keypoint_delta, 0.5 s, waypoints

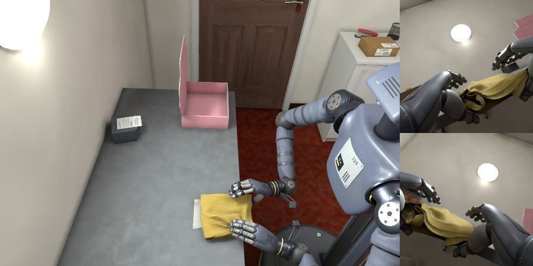R 167 1065 687, -82 47 -32, -50 -86 3, 87, tips 15 -3 125, 21 98 126, 4 100 125, -13 97 122, -28 97 106. L 160 1066 567, -79 47 40, 50 86 -3, 87, tips 15 2 125, 21 -99 126, 4 -101 126, -12 -97 122, -28 -98 106. Base. Camera 1879, 1 70 71, 100 -1 0

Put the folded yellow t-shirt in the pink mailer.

R501494500494487500509515499t500508500i500493500m500489500r500492500l500492503 L502493500494489501507514500t500493500i500509500m500511500r500509500l501509504 B500500500
